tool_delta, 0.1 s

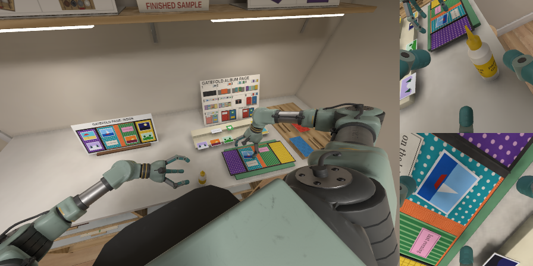R 281 640 447, 0 100 -3, -23 3 97, 114, tips 0 -65 146, 56 32 146, -56 32 147. L -69 566 265, 91 38 17, 21 -6 -97, 86, tips 0 51 146, 44 -25 147, -45 -26 147. Base. Head -29 49. Camera 685, 0 75 66, 100 0 0

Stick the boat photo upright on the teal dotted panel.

R500500506500500500501t500501500i500500500m500500500 L500500500500500500501t500500500i500500500m500500500 B500500500
